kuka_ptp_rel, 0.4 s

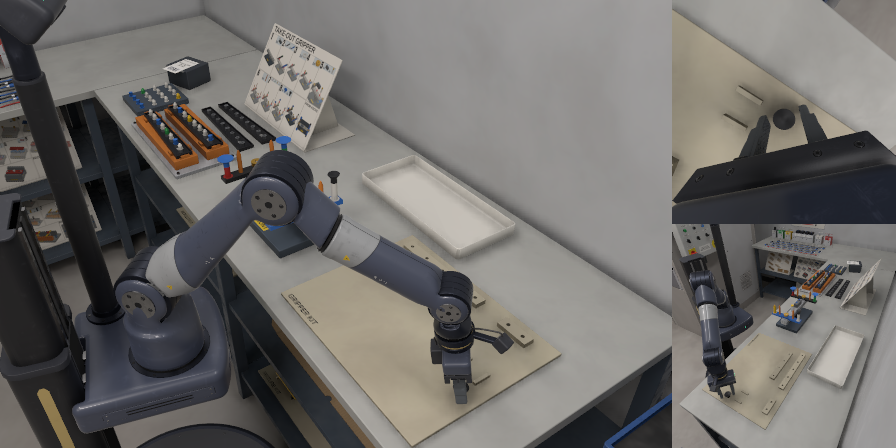R joints 31 52 66 1 53 -6, 569 -295 34, 15 -6 -99, -43 -90 0, 44. Torso joints 486. Camera 144 -961 972, 23 77 -59, 95 -30 -3

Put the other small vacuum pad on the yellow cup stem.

PTP_REL {A1 -0.09, A2 0.12, A3 -0.14, A4 -0.04, A5 0.13, A6 0.11}
GRIP(4.0)
